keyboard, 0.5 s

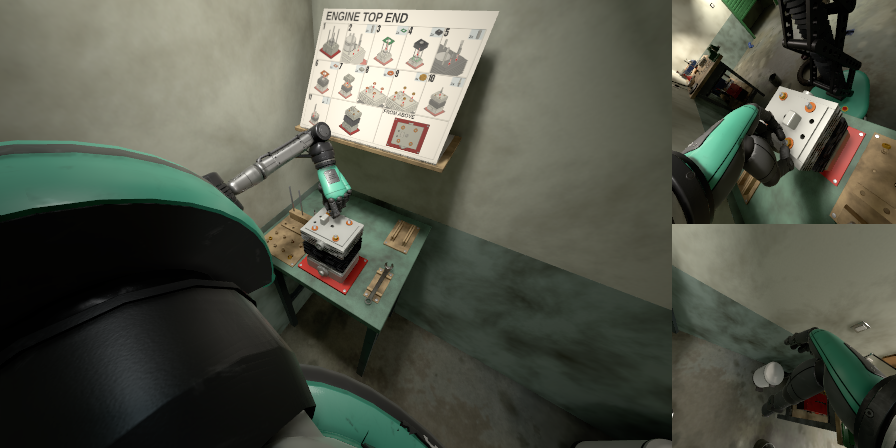R 576 147 -108, 0 100 0, 68 0 73, 96, tips 15 -12 123, 21 106 124, 4 106 125, -13 107 122, -28 104 102. L -18 455 493, 0 100 0, -46 0 89, 2, tips 17 -34 106, 18 -58 108, 6 -44 64, -10 -43 57, -22 -41 52. Base. Head 43 45. Camera 640, 0 71 70, 100 1 0

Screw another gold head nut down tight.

L> f1 z4 thumb 1 5 1 index -2 -6 3 middle 0 -1 -2 ring 0 0 -1 little 0 -1 -1
